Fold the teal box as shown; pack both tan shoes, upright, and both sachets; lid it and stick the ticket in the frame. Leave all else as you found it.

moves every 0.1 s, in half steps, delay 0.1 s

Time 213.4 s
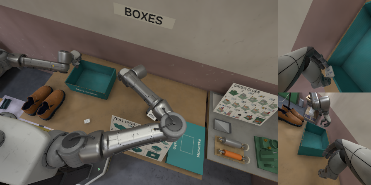C563 R490699368500600500427500568046t513519634i525582636m506582636r488582631e542631278 L389719422465593515462500408032t513483634i525437636m506433636r489441632e308664373

Lt497489498
Lt497489498
Lt497489498i500505498
Lt497489499
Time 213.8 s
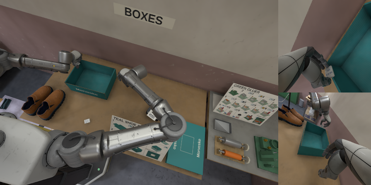C563 R490699368500600500427500568046t513519634i525582636m506582636r488582631e543631278 L390719422465593515462500408032t513483634i525437636m506433636r489441632e308664373

L495522503t497490499m500506498
L497556504t496490499
L499580504t496489499
L501586504t496489499e525540494
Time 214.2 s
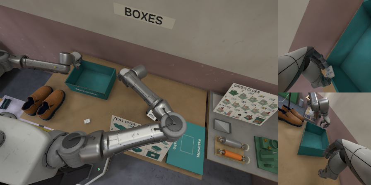C563 R490699368500600500427500568046t513519634i525582636m506582636r488582631e543631278 L389724422465593514462500407032t513483634i525437636m506433636r489441632e309667373

L501586504t496489498e526540493
L500588502t496489498e524540490
L493612495t501488499m500505498e521550486
L491608504e519552483
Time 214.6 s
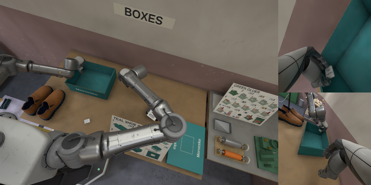C563 R491699367500600500427500568046t513519634i525582636m506582636r488582631e542631278 L391739422464592515462500408032t513483634i525437636m506433637r489445629e313675371

L495578503t501489499i499506498r500501500e519538487
L498556500
L500540500t501489498r499500500
L500534500
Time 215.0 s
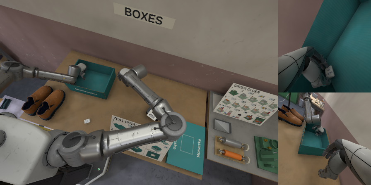C563 R490699368500600500427500568046t513519634i525582636m506582636r488582631e543631278 L390758423465592514462500407032t513482634i525436636m507432637r489443631e315684367

L500528502t501490499r500499500
L497524504
hold
hold
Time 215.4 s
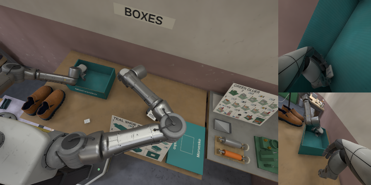C563 R490699367500600500427500568046t513519634i525582636m506582636r488582631e542632278 L390760422466593515462501408030t513484634i525437635m506438635r489442631e316686366

hold
Lt501493500i500502500
Lt500499500i500499500
Lt500500499m500499500r500499500
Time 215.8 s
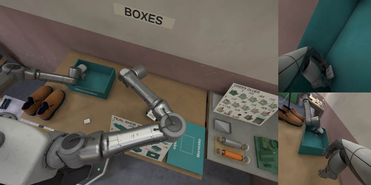C563 R490699368500600500427500568046t513519634i525582636m506582636r488582631e542632279 L390760423466593516462502407031t513485634i525438635m506438635r489442631e316686366

Li500498500
Lt500499500i501497501m500498500r500498500
Lt500499500i501496501m500498500r500498500
Lt500502500i501491501m500494500r500494500
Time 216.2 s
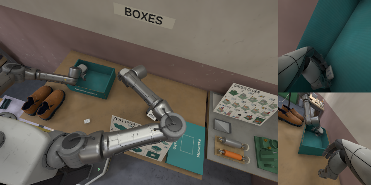C563 R490699368500600500427500568046t513519634i525582636m506582636r488582631e542632278 L390761423466593516462502408034t512488634i524439634m506437635r489441631e316686367

Lt500502500i501481502m500487501r500490500
Lt499504500i501471502m500482501r500484500
Lt499505500i501466501m500482501r500480500
Lt500503500m500488500
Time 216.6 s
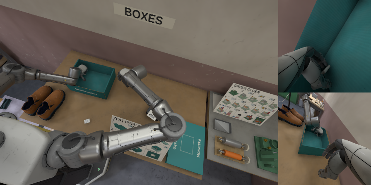C563 R490699368500600500427500568046t513519634i525582636m506582636r488582631e542632278 L390762422466593515462501408048t512490634i524427634m506424635r489430631e316687366

Lt500499500i501480499r500488500
Li502489500
Lt501497500i502494500
Lt500497500i502497501
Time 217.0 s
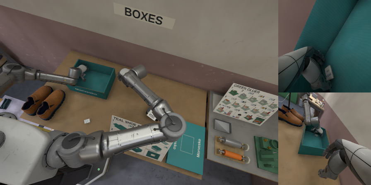C563 R490699368500600500427500568046t513519634i525582636m506582636r488582631e542632278 L390762422466593515462501408067t512492634i524403634m506412636r489413631e316687366

Lt500497500i502500501
Lt500497500i502502501
Lt500497500i502504501
L500496502i502505501
L506474499i502507501
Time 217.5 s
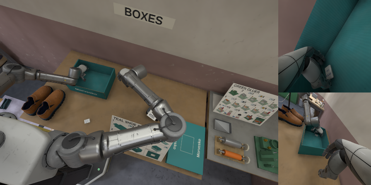C563 R490699368500600500427500568046t513519634i525582636m506582636r488582631e542632278 L390761422466593515462501408062t512487634i526405635m506412636r489412631e316687366

L510456500t500499500i500506500
L513448498i499504500e511466518
L508460499
L504484501i499501500
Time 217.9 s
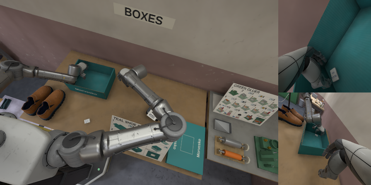C563 R490699368500600500427500568046t513519634i525582636m506582636r488582631e543631278 L392751422466593515462501408058t513486634i526411636m506412636r489412631e315682368

hold
L499504504
hold
hold
hold
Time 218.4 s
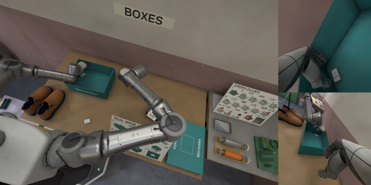C563 R490699368500600500427500568046t513519634i525582636m506582636r488582631e542631278 L393750421465593514462500407058t513486634i525412636m506412636r489412631e315681369

R497496504e505482472 L499498504e512492502
R497484504e505470472 L499486504e512478502
R497470504e505458472 L498472502e512464502
R496460501e505450472 L498460502e511456504
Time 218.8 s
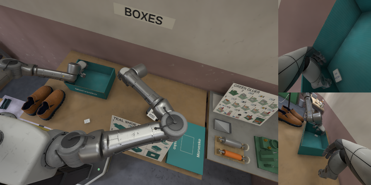C563 R490696368500600500427500568046t513519634i525582636m506582636r488582631e542629278 L393747422465593514462500408058t513486634i525412636m506412636r489412631e315679369

R496452501e503446470 L498452502e511454506
R497458504e505452470 L498460502e511460504
R497466504e505454472 L499466504e514462503
R497468504e505454472 L499468504e516460503
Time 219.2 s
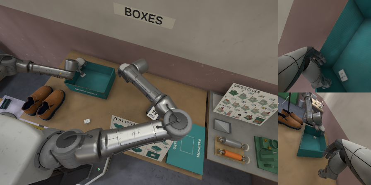C563 R490686368500600500427500568046t513519634i525582636m506582636r488582631e542620278 L392737421465593515462500408058t513486634i525412636m506412636r489412631e315669369

R497462504e505450470 L499462504e514458503
R497462504e505448470 L499462504e514458503
R497462504e505448470 L500464502e514458503
R497462504e505450470 L500464502e514458503
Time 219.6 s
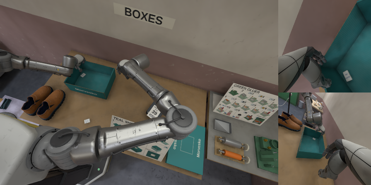C563 R490677368500600500427500568046t513519634i525582636m506582636r488582631e542611278 L393728422465593514462500407058t513486634i525412636m506412636r489412631e315660369

R497460504e505450470 L497462504e513456504
R495462503e505450470 L497464504e513458504
R495468503e505454470 L499470504e516462503
R497480504e505458470 L500480502e518468501
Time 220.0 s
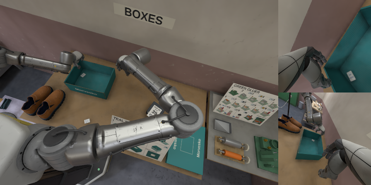C563 R490667368500600500427500568046t513519634i525582636m506582636r488582631e542600278 L393718422465593515462500408058t513486634i525412636m506412636r489412631e315649369

L500494502e516482501
L499502504e514496501
hold
hold
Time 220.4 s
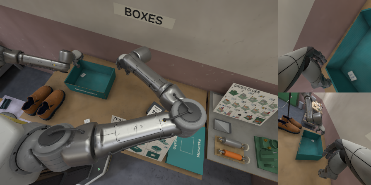C563 R490666368500600500427500568046t513519634i525582636m506582636r488582631e542597279 L392717421465593514462500408058t513486634i525412636m506412636r489412631e315647369

hold
L517504460496508497500t500501500i500499500m500498500r500498500
L537506419493518495500t500502500
L544506406493520493500e513514496
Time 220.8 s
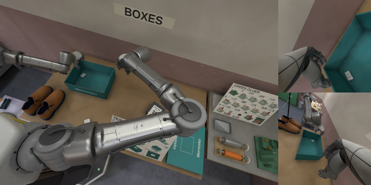C563 R490666368500600500427500568046t513519634i525582636m506582636r488582631e542597279 L396717415467593514458499409059t513487634i525412636m506411635r489411631e315647368

L542506406493520493500i500499500e521514498
L542506404491520494500e525518496
L542506406491520494500e529522495
L540504406491520492500e531522496
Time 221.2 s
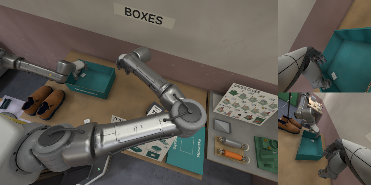C563 R490665368500600500427500568046t513519634i525582636m506582636r488582631e542597279 L406717394474596515444498417061t512488634i525411636m506410635r489410631e314651367

L540504404491522492500e534524494
R497502504 L540504406491522494500e540524495
L542502406491522494500e546524494
L549502409489524492500e554524494
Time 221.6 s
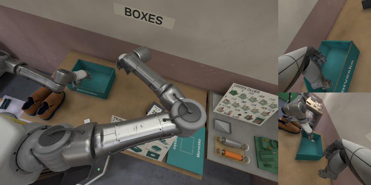C563 R490665368500600500427500568046t513519634i525582636m506582636r488582631e542597279 L415717372481597513431496428061t512488634i525411636m506410635r489410631e316655365

L554500414490524490500e562522495
L556500417490526490500
L552498416489528492500
L527496409489526492500
